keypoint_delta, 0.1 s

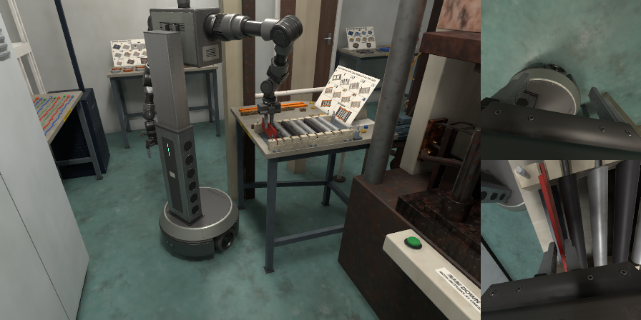R 135 604 1472, 0 100 0, 96 0 26, 16. L -632 987 1938, 0 100 0, 49 0 87, 110. Base. Camera 1549, -1 48 88, 100 2 0

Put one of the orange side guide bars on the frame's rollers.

R501491502500500499500500499 L500500500 B500500500
